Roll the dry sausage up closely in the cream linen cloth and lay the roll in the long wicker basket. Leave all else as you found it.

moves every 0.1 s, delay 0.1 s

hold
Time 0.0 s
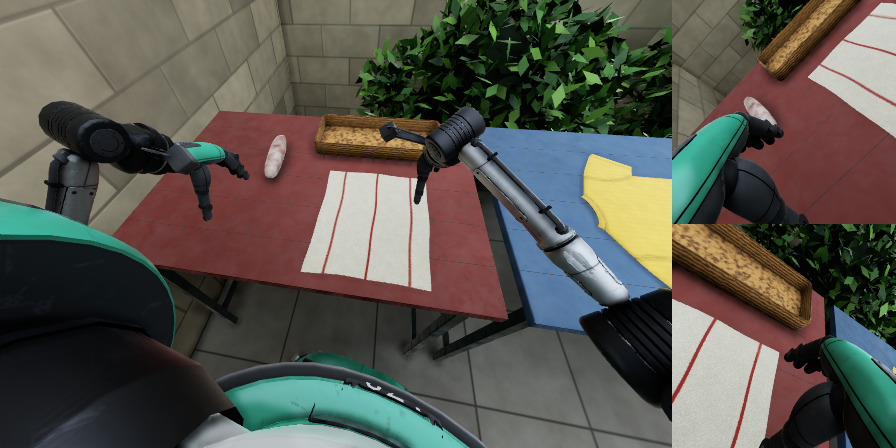C554 R549604358500600500536500593096t515488623i521606624m504606625r487607622l472604602e585575264 L443586336500600501463501407096t515512623i521394624m504394625r487393622l472396602e401588254

R500499500 L500499500
Re501504502 Le499504504
Re502507503 L500500501e499506507
R500501500 L500501501e499506507
hold
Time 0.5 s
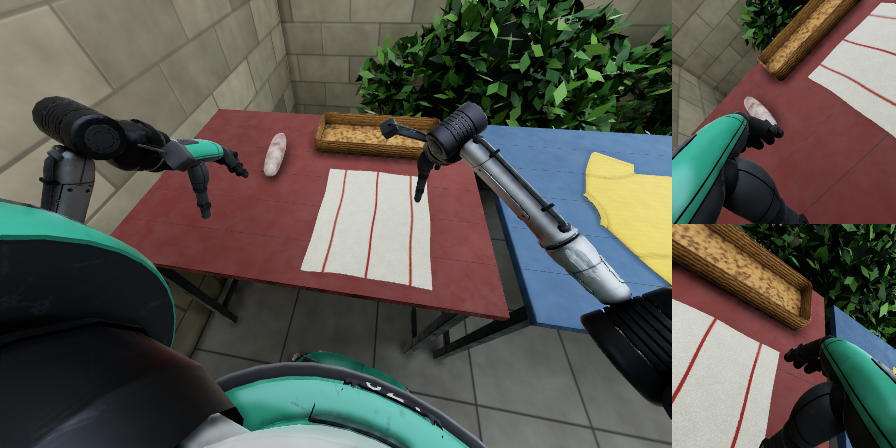C554 R548602357500600500536500593096t515488623i521606624m504606625r487607622l472604602e585574264 L443584336500600501464501407096t515512623i521394624m504394625r487393622l472396602e400588256

hold
hold
hold
hold
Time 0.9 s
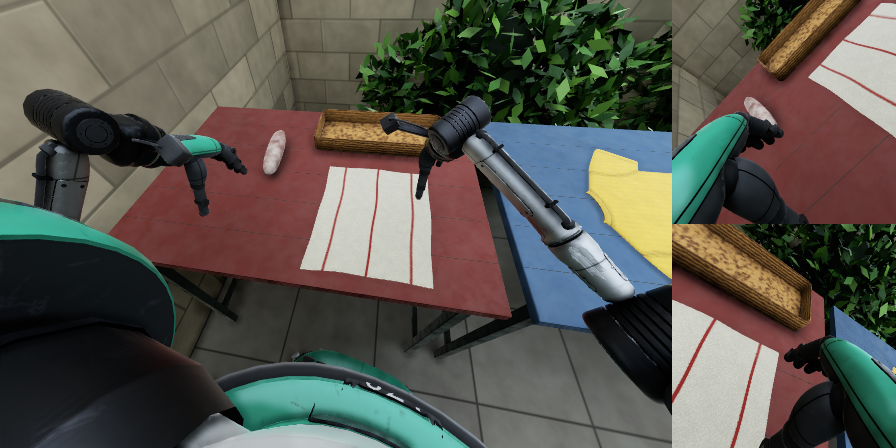C554 R548601357500600500536500593096t515488623i521606624m504606625r487607622l472604602e585574264 L443583336500600501463501407096t515512623i521394624m504394625r487393622l472396602e400587256

B500501500
B499506497
B497515492
B495525487
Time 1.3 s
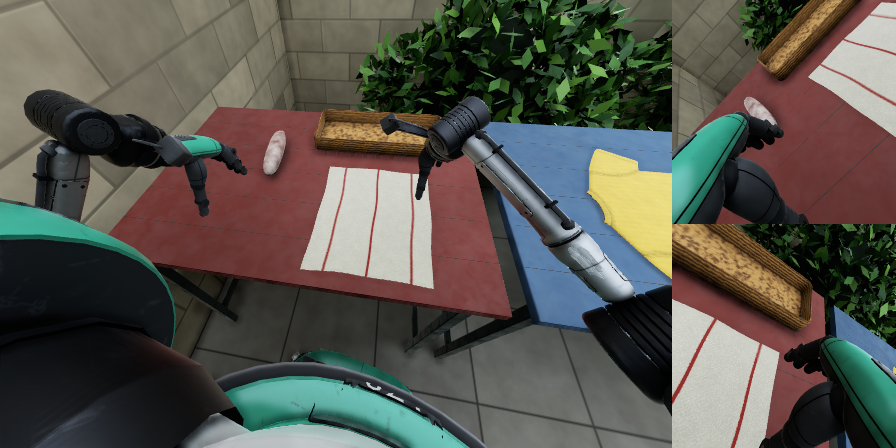C554 R548602357499600500536500593096t515488623i521606624m504606625r487607622l472604602e584574264 L443583336500600501464501407096t515512623i521394624m504394625r487393622l472396602e399587256

B494533483
L496501501 B493540479
B492544476
B492546475
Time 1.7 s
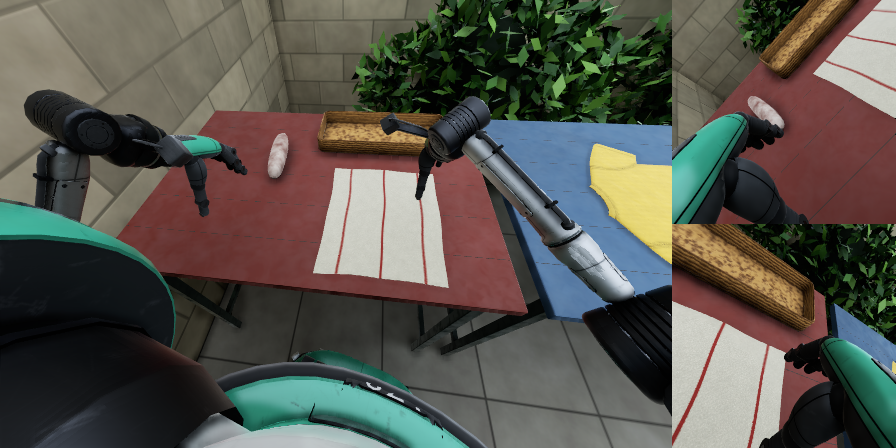C554 R548601357500600500536500593096t515488623i521606624m504606625r487607622l472604602e585574264 L443583336500600501464501407096t515512623i521394624m504394625r487393622l472396602e400587256

B492546476
B492544477
B493539479
B494533483
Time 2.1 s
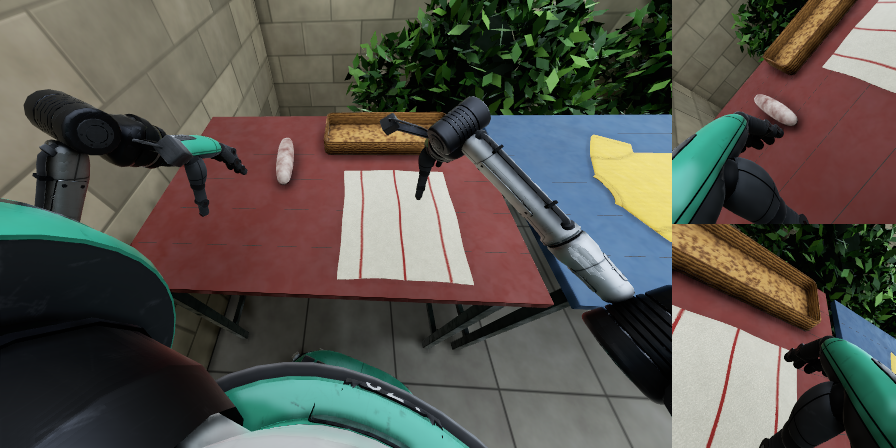C554 R548601357500600500536500593096t515488623i521606624m504606625r487607622l472604602e584574264 L443583336501600501464501407096t515512623i521394624m504394625r487393622l472396602e399587257

B495524488
B497515492
hold
hold
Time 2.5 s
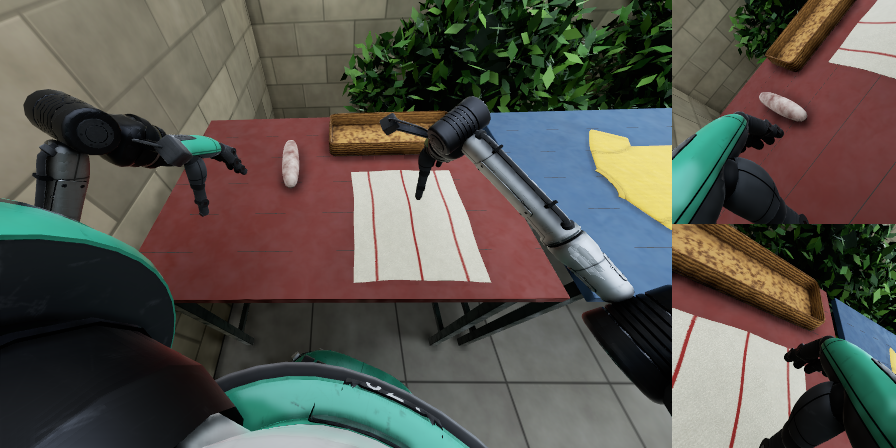C554 R548601357500600500536500593096t515488623i521606624m504606625r487607622l472604602e586574264 L443583336501600501464501407096t515512623i521394624m504394625r487393622l472396602e401587256

hold
hold
hold
hold
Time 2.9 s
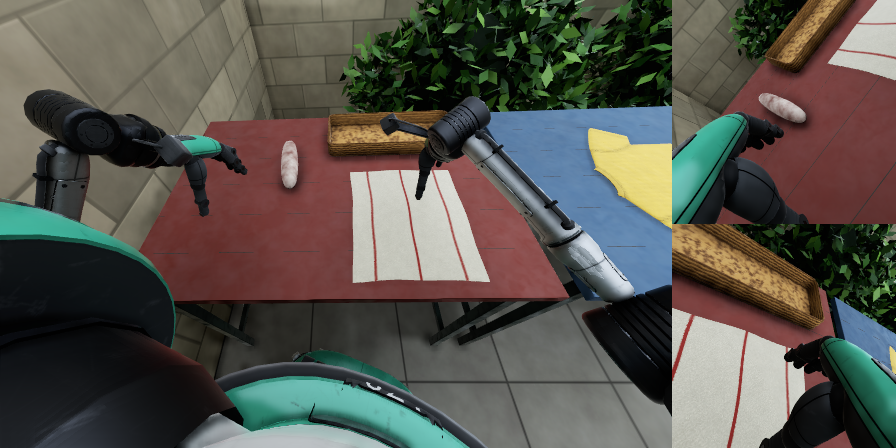C554 R548601357500600500536500593096t515488623i521606624m504606625r487607622l472604602e585574264 L443583336500600501464501407096t515512623i521394624m504394625r487393622l472396602e400587256

L500500501
L503502503499502499500
L505504507499505499500e503502507
L508507512498508498500e505504512
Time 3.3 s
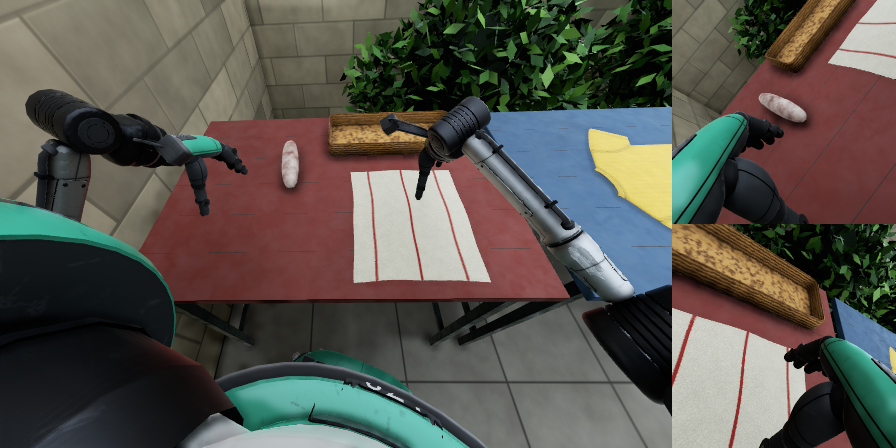C554 R548601357500600500536500593096t515488623i521606624m504606625r487607622l472604602e585574264 L443584336501600500463500407096t515512623i521394624m504394625r487393622l472396602e400587256

L511510517498511497500e507504517
L514512522498514496500e508503521
L518514525498517496500e509503525
L521515527498519496500e510501529
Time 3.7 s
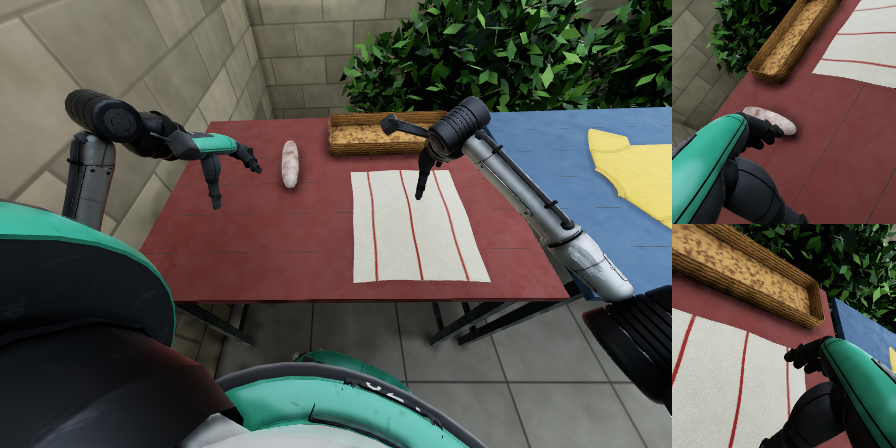C554 R548601357500600500536500593096t515488623i521606624m504606625r487607622l472604602e585574264 L449588344505600496446499416096t515512623i521394624m504394625r487393622l472396602e404589266

L524516529499521495500e512500532
L526516532500522495500e513497533
L527517533501522495500
L527516534502522495500
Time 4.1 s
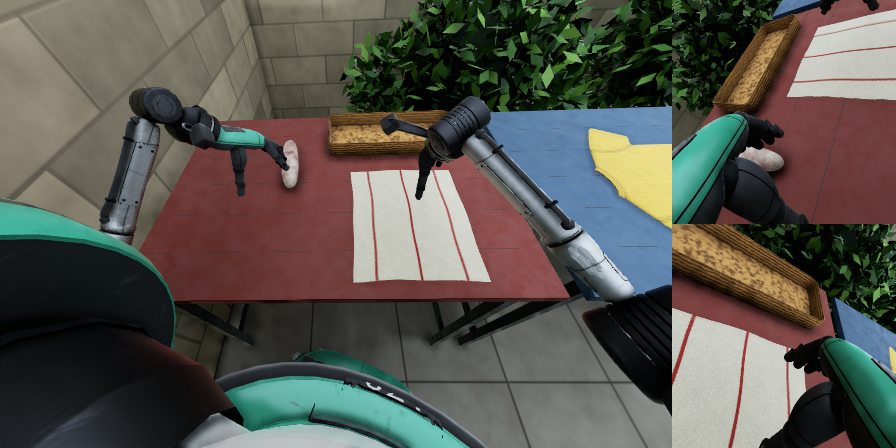C554 R548601357500600500536500593096t515488623i521606624m504606625r487607622l472604602e585574264 L459595357509599491423501437096t515512623i521394624m504394625r487393622l472396602e409587281

L525516534503521496500e513489535
L522515534504520497500e511484534
L517514533505518497500e511482532
L512511533506515498500e511480530
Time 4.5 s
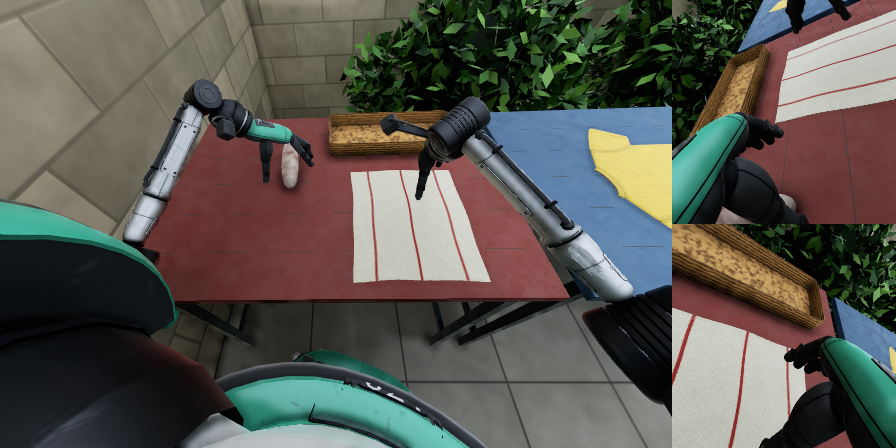C554 R548602357500600500536500593096t515488623i521606624m504606625r487607622l472604602e585574264 L468601370511599491409506460096t515512623i521394624m504394625r487393622l472396602e413583293

L505510533507513499500e509479527
L499507532508511500500e508478524
L494505531508508500500e506478521
L490502528507506501500e505479518
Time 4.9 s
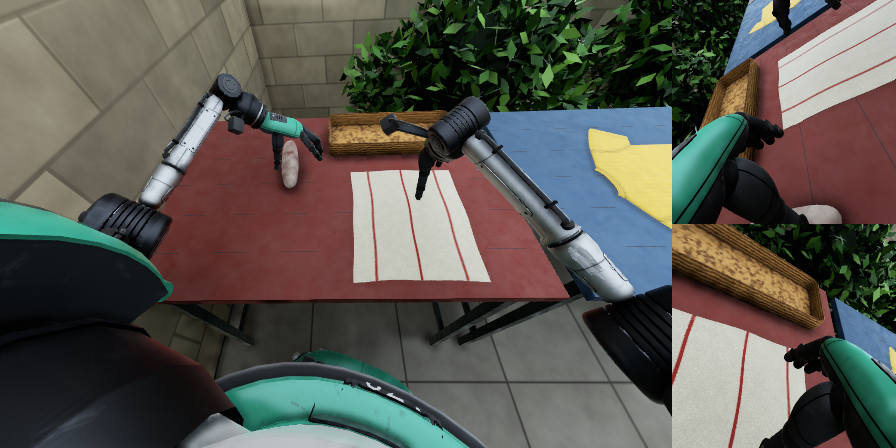C554 R548602357500600500536500593096t515488623i521606624m504606625r487607622l472604602e585574264 L470606384510599498403510480096t515512623i521394624m504394625r487393622l472396602e418574305

L487501525507504501500e504481515
L486499522506503501500e503483512
L486498518506502502500e502485509
L488499514505501502500e501489506
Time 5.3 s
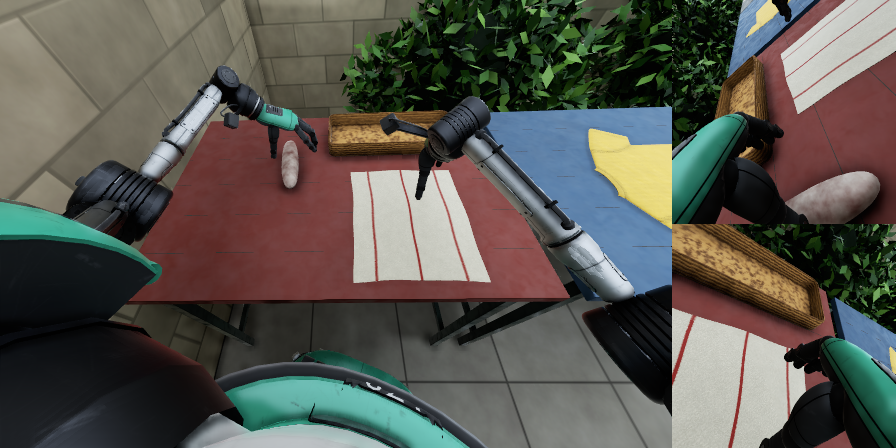C554 R548601357500600500536500593096t515488623i521606624m504606625r487607622l472604602e585574264 L464606396509599507401510488096t515512623i521394624m504394625r487393622l472396602e420564313

L491498510e501492504
L495499505502500500500e500496502
L499499502501500500500e500499500
hold
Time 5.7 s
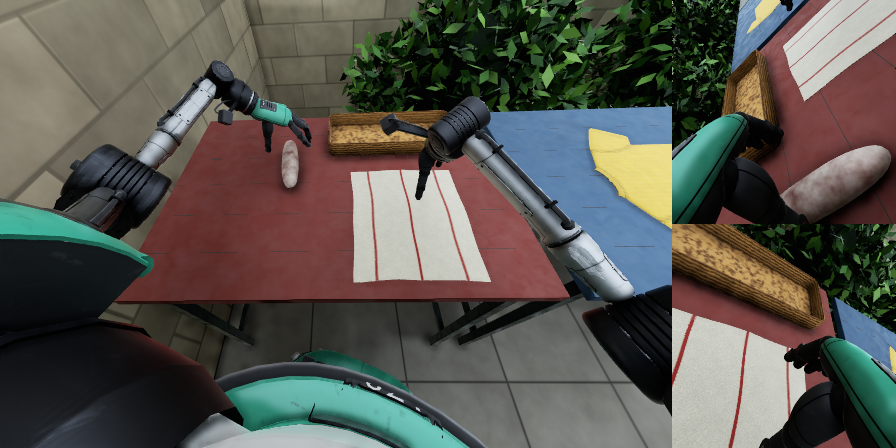C554 R548601357500600500536500593096t515488623i521606624m504606625r487607622l472604602e585574264 L461606400508599511401509489096t515512623i521394624m504394625r487393622l472396602e420562314

hold
hold
hold
R510501491500496500500t500501500i500499500m500499500r500499500l500499500 L499504500t500499500i500501500m500501500r500501500l500501500
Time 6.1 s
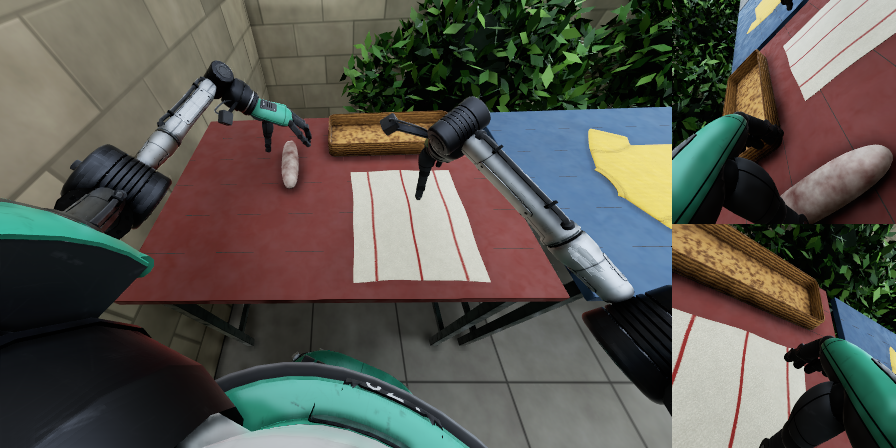C554 R548602357500600500536500593096t515488623i521606624m504606625r487607622l472604602e585574264 L461606400508599511401509489096t515512623i521394624m504394625r487393622l472396602e421562314

R522502482500491500500t500506501i500494501m500493500r500493500l500495503 L499509500t500494501i500506501m500507500r500507500l500505503
R531502475500487500500t500512501i500489501m500488500r500488500l500492504 L500510499t500489501i500511501m500512500r500512500l500508504
R536503471500485500500t500515501i500486501m500488500r500488500 L501510499t500487501i500513501m500512500r500512500
R539503468500484500500t500513500i500488500m500488500r500488500l501493503 L500510500t500494500i500505500m500505500r500505500l501507503
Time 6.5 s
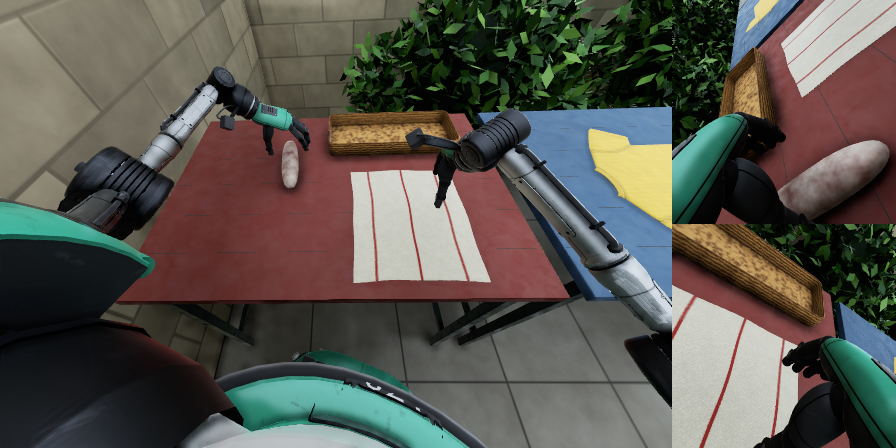C554 R558602349500600500522500598084t515497624i521596625m504597625r488597622l472598606e593575256 L460609400508599511401509489085t515504624i521404625m504403625r488403622l472402606e421562314

R540504466500483500500t500511500i500489500m500488500r500489500l501493503 L499511500t500495500i500504500m500505500r500505500
R540504466500483500500t500508500i500497500m500497500r500493500l500492503e535487453 L499510500t500493500i500503500m500503500r500503500
R540504466500483500500t500503500i500499500m500499500r500499500l500493502 L500510500t500498500i500501500m500502500r500502500
R540503467499483500500t500502500i500499500m500499500r500498500 L500510501i500501500m500501500r500501500
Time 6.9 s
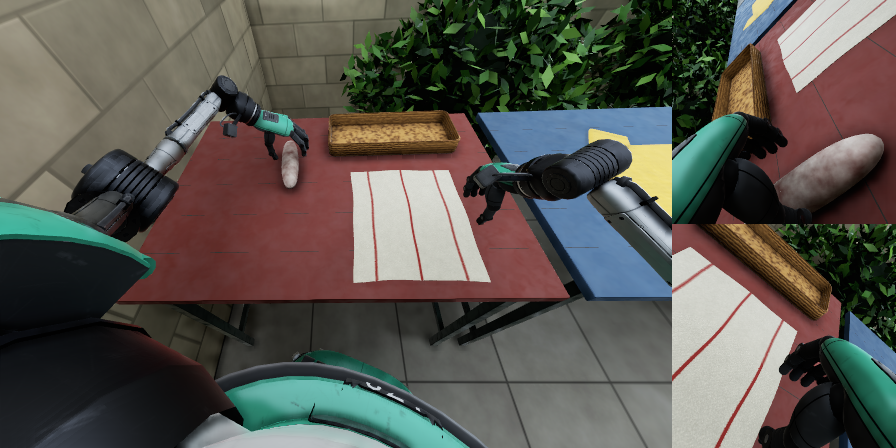C554 R577604333500600501494499600061t515511624i521586626m504587625r488586622l472588610e612571231 L460614400508599511401509489070t515494624i521410626m504409625r488409622l473407608e423564314

R539503467499483500500t500511499i500493499m500495499 L500510500
R536503470500485500500t500499500i500499500m500498500 L499510500
R532503474500487500500t500497500i500501500m500498500 L499511500
R525503479499489501500i500502500 L500510501
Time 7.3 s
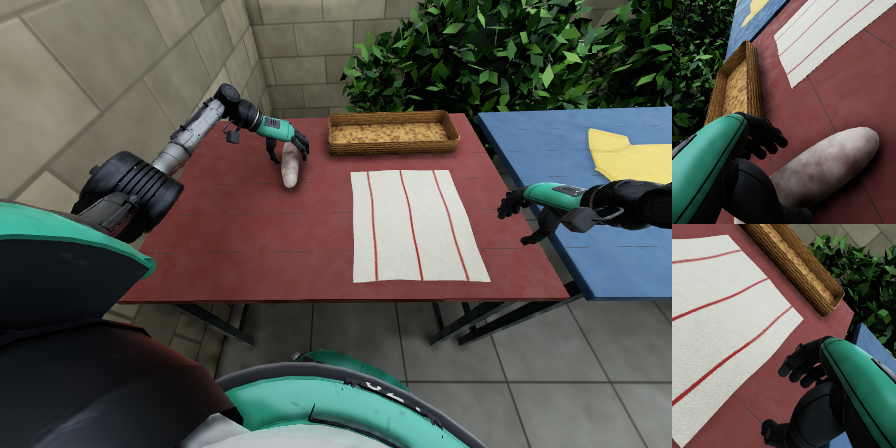C554 R591605321500600501474499597054t515514624i521582625m504584625r488584622l473586610e618564218 L460618401507599511401509489071t515496624i521410626m504409625r488409622l473407608e424565314

R519502484499491500500 L500510501
R511501491500495500500 L499510501
L499510500
L500506500500501500500
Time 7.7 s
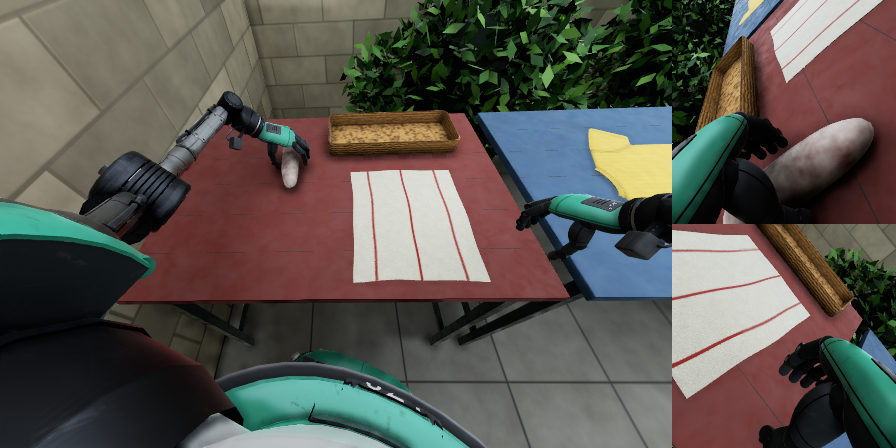C554 R598606315500600501464499593058t515510624i521583625m504583625r488584622l473586610e621559210 L460623401507599511401509489071t515496624i521410626m504410625r488409622l473407608e427565315

hold
hold
hold
Lt500494500i500505500m500506500r500506500l500510501
Lt500489500i500511500m500511500r500511500l500515501
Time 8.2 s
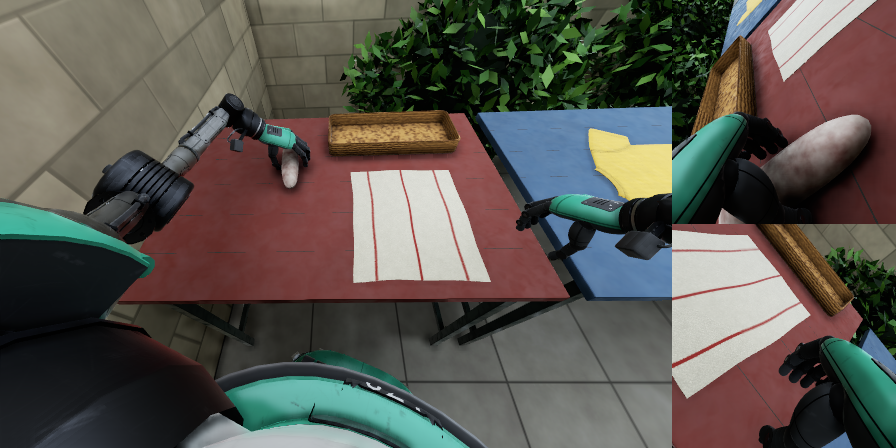C554 R598606316500600501464499593058t515510624i521583625m504583625r488584622l473586610e621559210 L460624401508599511401509490071t515496624i521410626m504410625r488409622l473408608e427565315

Lt500488500i500511500m500512500r500512500l500514501
Lt500489500i500511500m500512500r500512500l500505500
Lt500499500i500499500m500499500r500503500l500499500
Lt500493499i500500499m500498499r500501500
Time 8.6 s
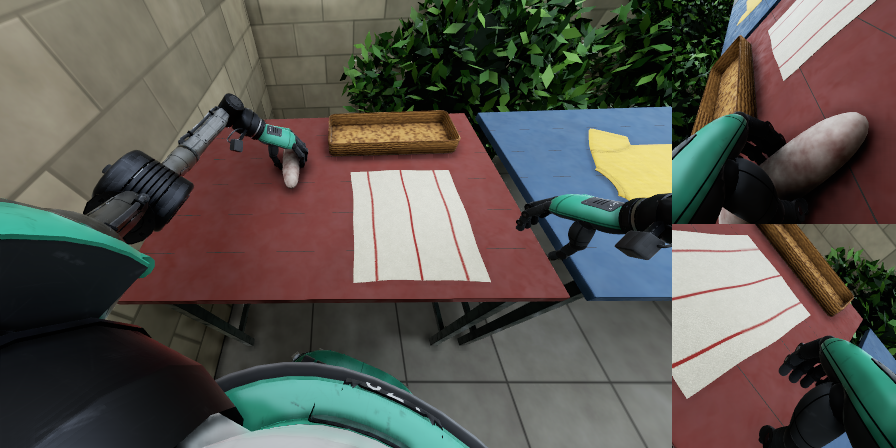C554 R598606316500600501464499593058t515510624i521583625m504583625r488584622l473586610e621559210 L460624401508599511401509490050t515487625i521422626m504422626r488423622l473422609e427565315

Lt501483498i500504499m500500499
Lt501479497i500509499m500503499r500503499
Lt500482497m500504499r500504499
Lt500478496i500515498m500510499l500505500
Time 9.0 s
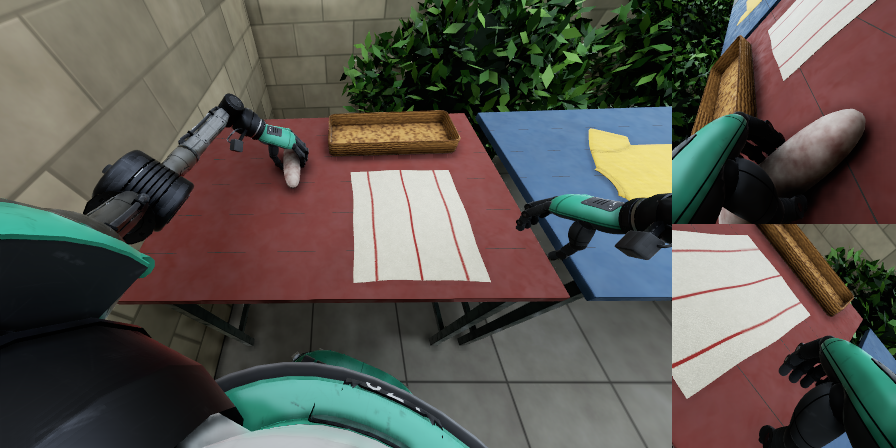C554 R598606316500600501464499593058t515510624i521583625m504583625r488584622l473586610e621559210 L460624401507599511401509490048t516483624i521421625m504420625r487421621l473420609e427565315

hold
Lt500478495
Lm500508499
L500492499
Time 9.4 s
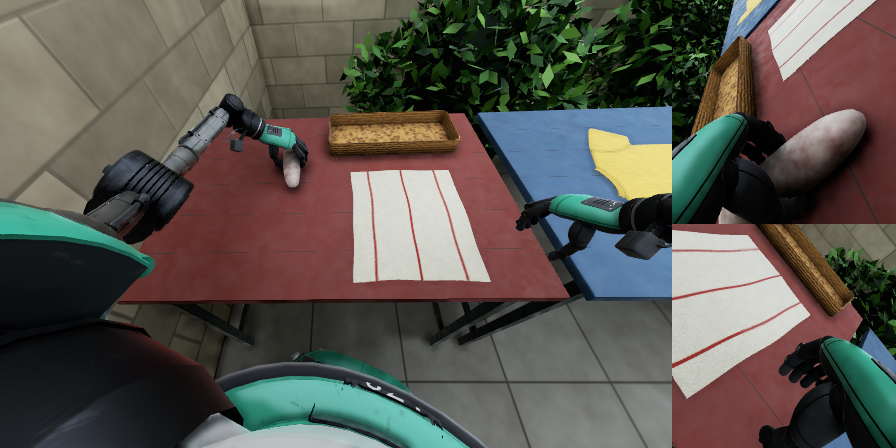C554 R598606316500600501464499593058t515510624i521583625m504583625r488584622l473586610e621559210 L460624401507599511401509490047t516484625i521423625m504422625r487422621l473425609e427565315

L501478499500499500500
L508468496501495500500
L520466488500490500500
L530474480500486500500e470505481
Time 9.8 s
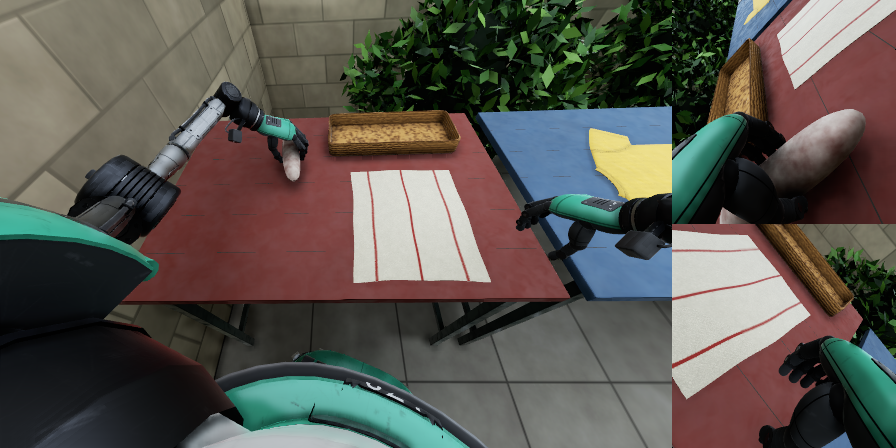C554 R598606315500600501464499593058t515510624i521583625m504583625r488584622l473586610e621559210 L464613398506599512402508482047t516484624i521423625m504422626r487423621l473425609e419566311

L537486477500483500500
L541495475500482500500
L543498475500482499500
L542497475500481499500
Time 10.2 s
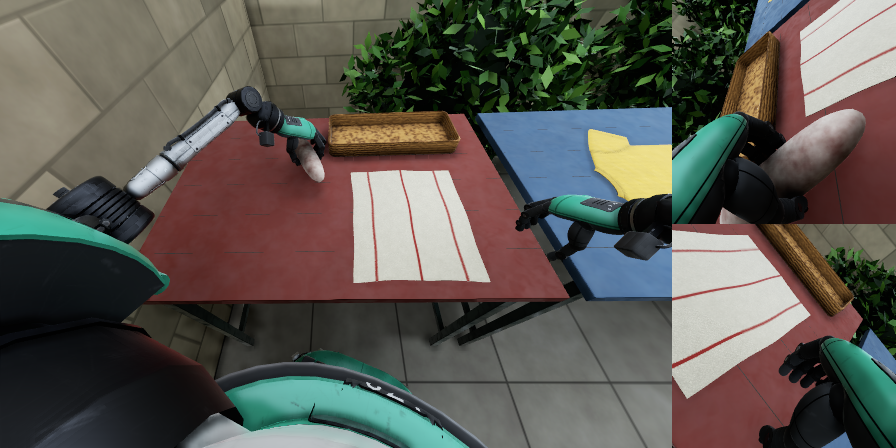C554 R598606316500600501464499593058t515510624i521583625m504583625r488584622l473586610e621559210 L480610389503599513409508458047t516484624i521423625m504422626r487423621l473425609e411569304

L541498475500481499500
L541498475500482500500
L541498475500482500500
L541498476500481500500
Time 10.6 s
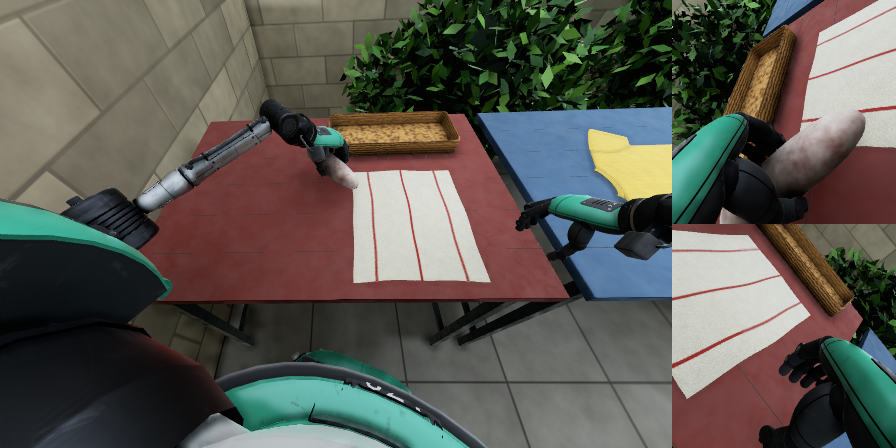C554 R598606316500600501464499593058t515510624i521583625m504583625r488584622l473586610e621559210 L498610378499599514424508436047t516484624i521423625m504422626r487423621l473425609e415573303

L541498476500481499500t499477495i499512498l500502500
L541498476500481500500
L540499476500481500500
L540498476500481500500
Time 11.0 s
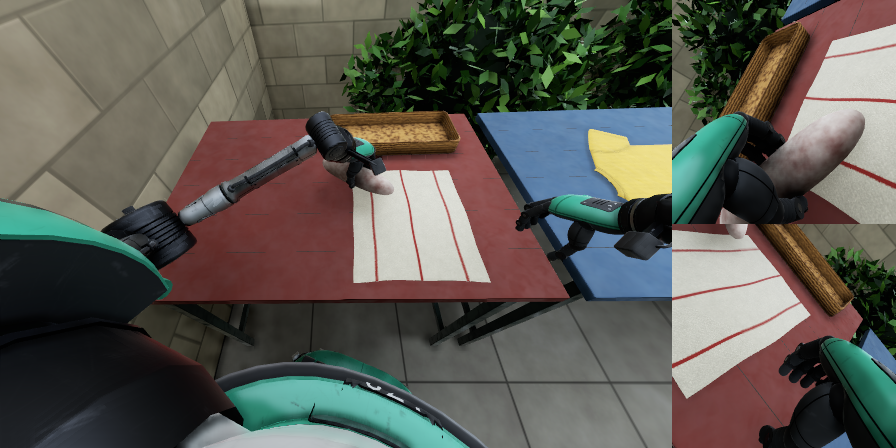C554 R598606316500600501464499593058t515510624i521583625m504583625r488584622l473586610e621559210 L513610369496599513442509419047t516484624i521423625m504422626r487423621l472426609e425579304

L541498476500481500500
L541498476500481500500
L541499476500482501500
L540502476500482501500
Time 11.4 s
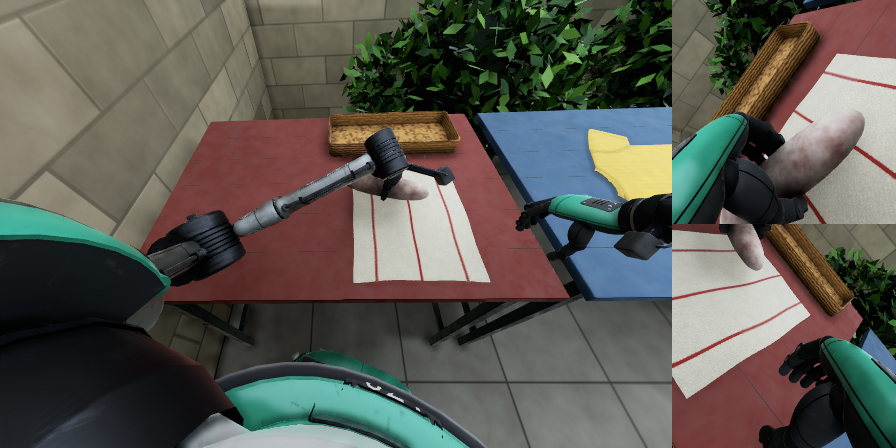C554 R598606316500600501464499593058t515510624i521583625m504583625r488584622l473586610e621559210 L533610358493599511470509405047t516484624i521423625m504422626r487423621l472426609e450586303

L539506476500482500500e550500494
L533515480500485500500t498477495m501507498r501503500
L522524487500491500500
L511527492500495500500
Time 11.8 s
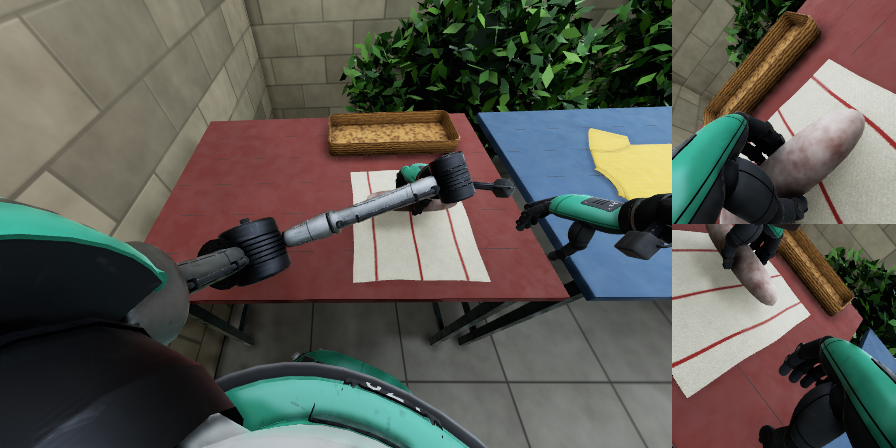C554 R597606316500600501464499593058t515510624i521583625m504583625r488584622l473586610e620559210 L546616350490599510491509401047t516484624i521423625m504422625r488423622l472426609e467587299

L503523497
L500514499500500500500
L500506500
hold
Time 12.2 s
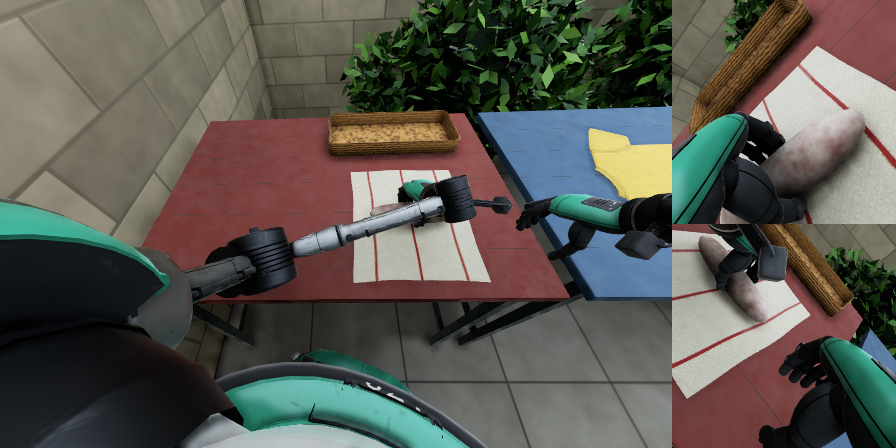C554 R598606316500600501464499593058t515510624i521583625m504583625r488584622l473586610e621559210 L547623349490599509492509401047t516484624i521423625m504422625r488423622l472426609e468588297

hold
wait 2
L500500499t498482497i500509499m500506499
Lt499494500i500503500m500502500r500501500l500501500
Lt500501500i500499500m500499500r500499500l500499500
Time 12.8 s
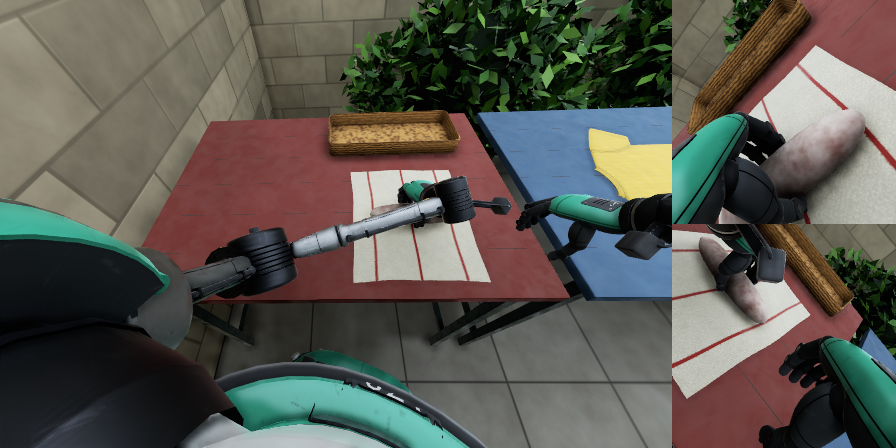C554 R598606315500600501464499593058t515510624i521583625m504583625r488584622l473586610e621559210 L548624349490599509492509401048t516485625i521423625m504422625r488423622l472426609e468588297

L500496500t500501500r500498500l500498500
L499486500t500501500i500498500m500498500r500497500l500497500
L499475500t500501500i500498500m500497500r500497500l500497500
L494468496499502500500t500503500i500496500m500496500r500495500l500494500
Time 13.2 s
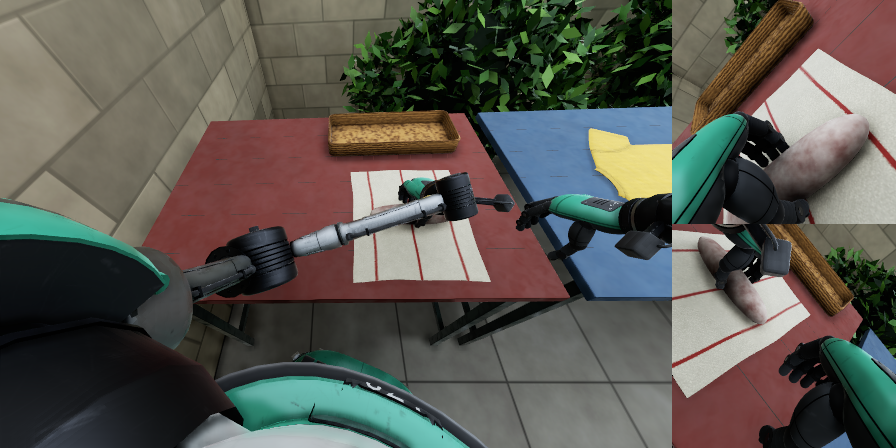C554 R598606316500600501464499593058t515510624i521583625m504583625r488584622l473586610e621559210 L547618349490599510492509401053t516488625i521420625m504420626r488420622l472423609e468587298

R498500500 L488468490498504499500l500492500e487497508
R488503500 L477479482497508498500t499502500
R475506500 L467493475496512497500t499500500
R464509500 L461502470496513497500l500498500
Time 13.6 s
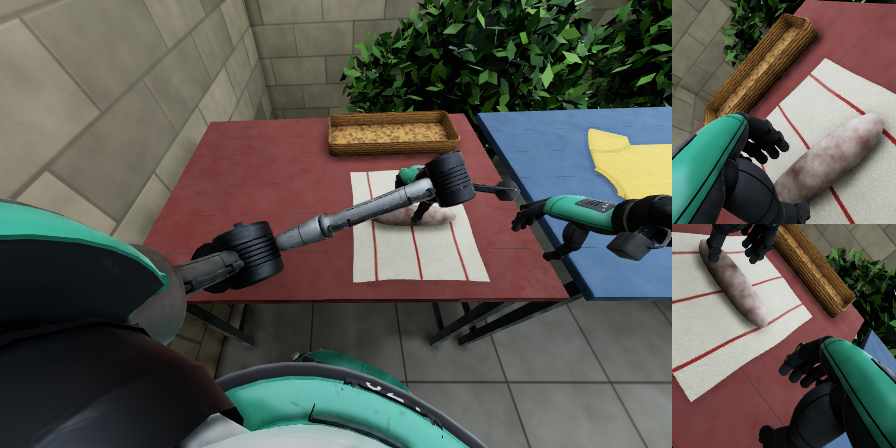C554 R592608316500600501464499593058t515510624i521583625m504583625r488584622l473586610e620560211 L539609341494600507481506402059t515491625i521417625m504417625r488416622l472415609e456589299

R458510501 L461504469496513497500l500499500
R455511501 L466508468496513498500
R455512501 L471513468496511498500
R462516500 L480518471497507498500
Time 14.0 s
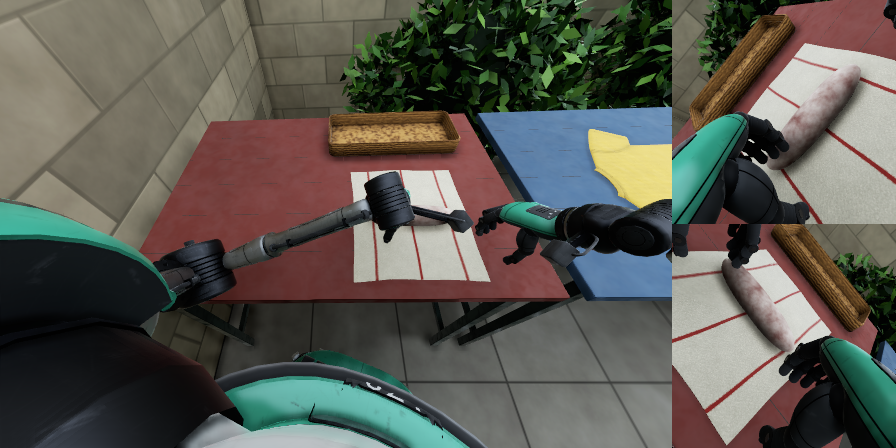C554 R574612316500600501464499593058t515510624i521583625m504583625r488584622l473586610e617568216 L525613328499600502464502407058t515490625i521417625m504417625r488416622l472414609e436593293

R470519500 L489522475498504499500e478502487
R483521500 L496522480
R493521500 L500518486
R499513500 L501510492
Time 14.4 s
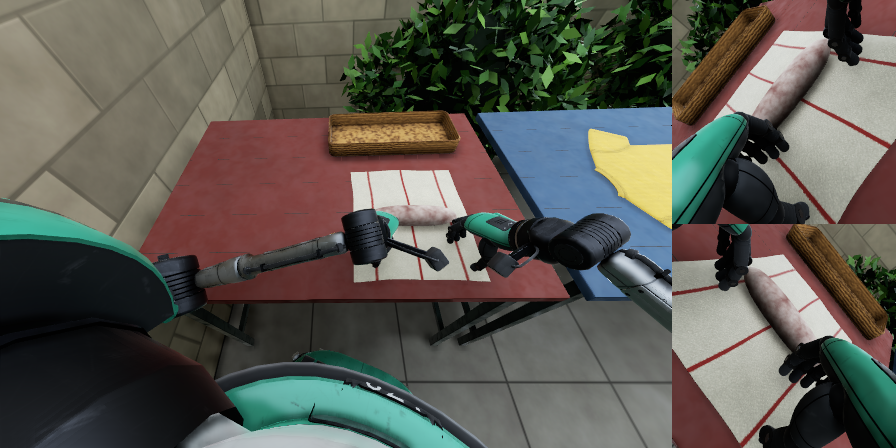C554 R566620316500600501464499593058t515510624i521583625m504583625r488584622l473586610e614573218 L522620319500600501460501408058t515490625i521417625m504417625r488416622l472414609e430594288

L500503497
R500500500
hold
R500501500 L500501500
R500506500 L500506498
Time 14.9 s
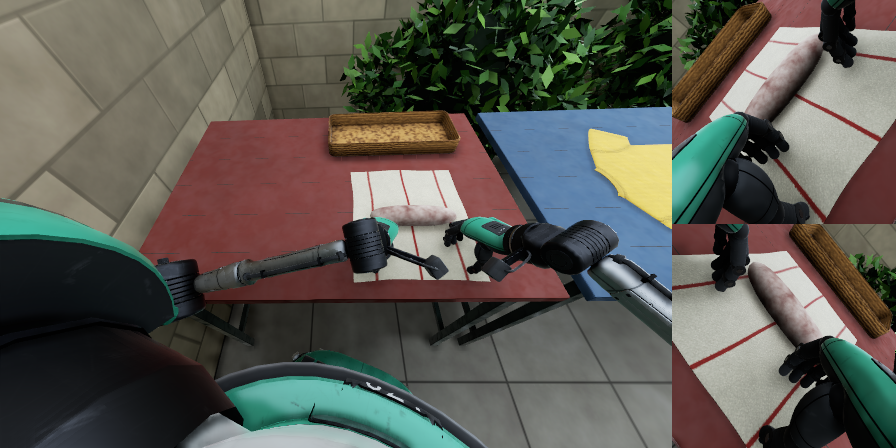C554 R565622316500600501464499593058t515510624i521583625m504583625r488584622l473586610e613574218 L522622318500600501461501408058t515490625i521417625m504417625r488416622l472414609e429594287

R500511500 L500511495
R500510500 L500510496
R500506500 L500506499
R500504500 L500505500
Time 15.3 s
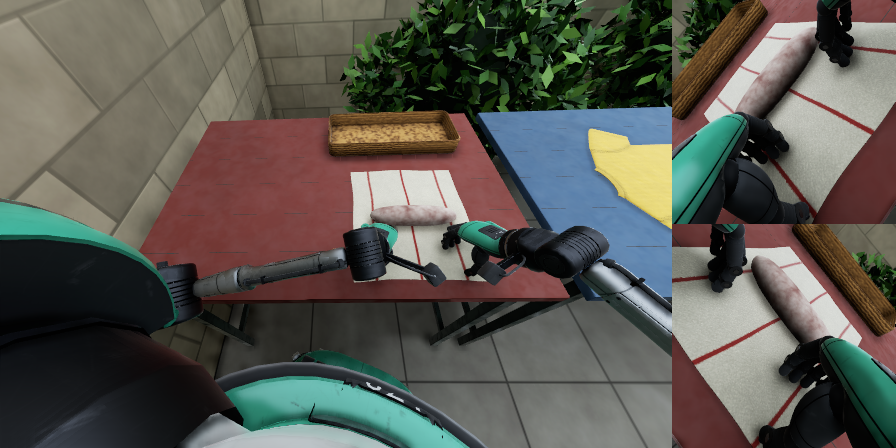C554 R565626316500600501464499593058t515510624i521583625m504583625r488584622l473586610e612575218 L522626317500600501460501408058t515490625i521417625m504417625r488416622l472414609e428595286

R500504500 L500505500
R500505500 L500505500
hold
R501505499
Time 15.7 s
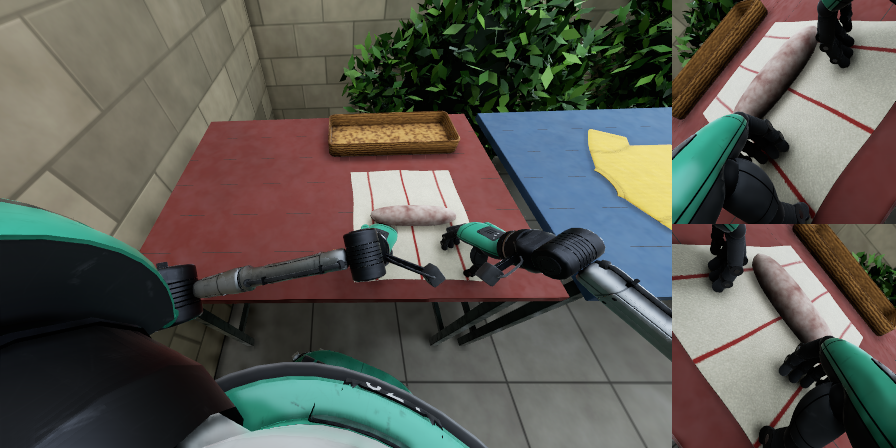C554 R565627316500600501464499593058t515510624i521583625m504583625r488584622l473586610e612575218 L522626317500600501461501408059t515490625i521417625m504417625r488416622l472414609e428595286

R501505500 L500505500t500499499
Rm500501500 Lm500499500
hold
hold
R501505500499500500500t500501501
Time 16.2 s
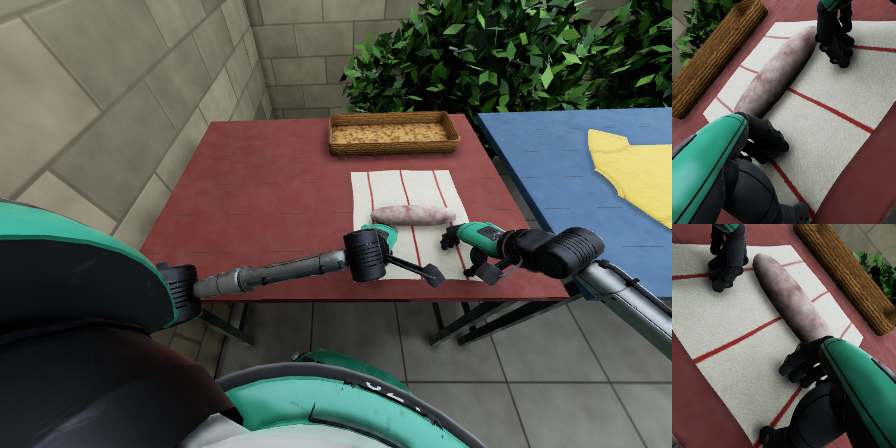C554 R565627316500600501464499593058t515510624i521583625m504583625r488584622l473586610e612575218 L522626317501600501461501408059t515491624i521416625m504417625r488416622l472414609e428595286

Ri500500501m500501501 Lt501498501m500499501
R501505499499500500500
R501505499t501501500
hold
Rm500499500r500498500l500499500 Lt501498500
Rt500506500i500497500m500498500r500494500l500494500 Lt500496500i500503500m500502500r500503500l500503500
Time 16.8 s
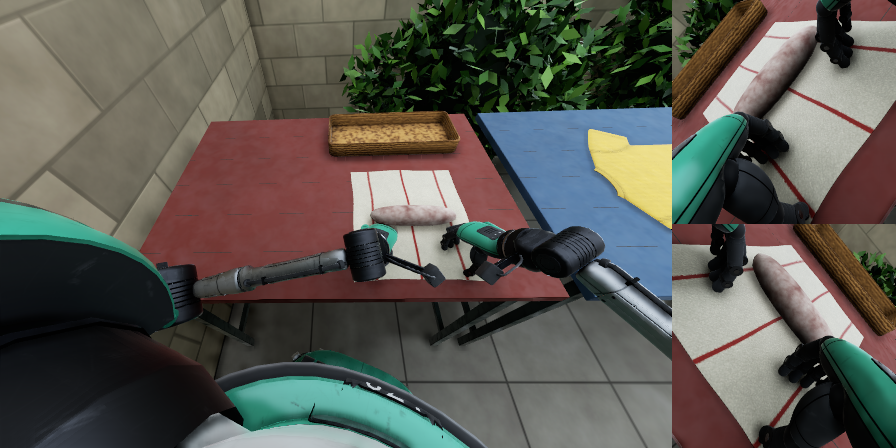C554 R565626316500600501464500593058t515510625i521583626m504583625r488583622l473586610e612575218 L522626317500600501461501408059t515490624i521416625m504417625r488416622l472414609e428595286

Rt501517498i500491499m500495499l500494499 Lt500495500i500505500m500505500r500505500l500505500
Rt502528495i500485498m500492498r500496500l500495499 L500504500r500505500l500505500
Rt503531492i500482497m500489498r500496500l500496500 Li500505500m500505500r500505500l500505500
R501504499t502524493i499481497m500488499r500492500l500493500 Lt501495500i500505500m500505500r500505500l500505500
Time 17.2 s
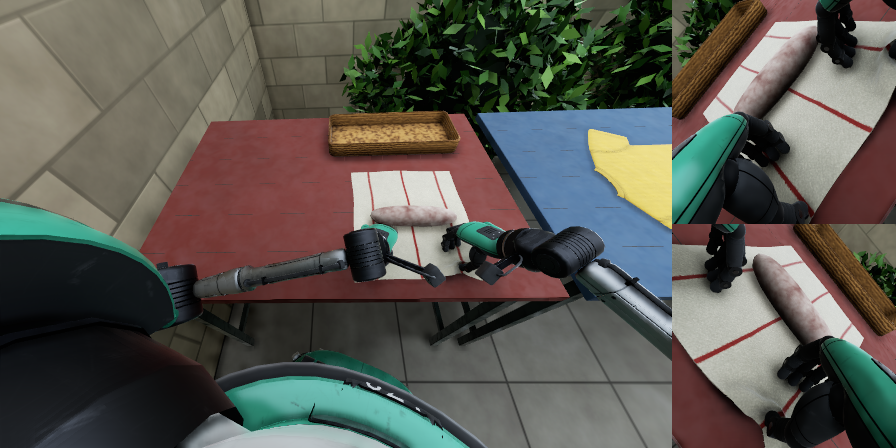C554 R565627316500600501464499593024t517535620i521574625m504575624r488577622l473579609e612575218 L522626317501600501460501408054t514489624i521420625m504420625r488422622l472420609e428595286

Ri499483497m500489499r500491500l500491500 Li500505500r500505500l500505500
Rt500508498i499487497m500491499r500490500l500491500 Lt501495500i500505500m500505500r500505500l500505500
Rt500506499i500489498m500492499r500492500l500492500 Lt500495500i500505500m500505500r500505500l500505500
R502503500t500506498i500490497m500494499r500493500l500493500 Lt500495500i500505500m500505500r500505500l500505500
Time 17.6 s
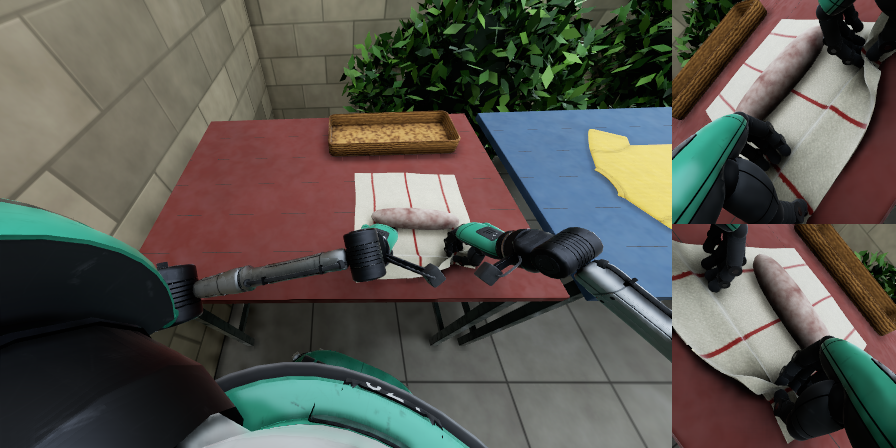C554 R565627316500600500464500593000t517547617i520561623m504563623r488567622l472569609e612575218 L522626317501600501460501408048t515487624i521423626m504425625r488427622l472426609e428595286

R502505500t500507497i500488497m500495499r500494500l500494500 Lt500495500i500506500m500505500r500505500l500505500
Rt500509497m500495500l500496500 L499505500t501494500i500506500m500505500r500505500l500505500
Ri499487497r500497500l500497500 Li500507499m500505500r500505500l500505500
Rt500510496i499486496m500495499r500497500l500497500 Lt501494500i499507499m500505500r500505500l500505500
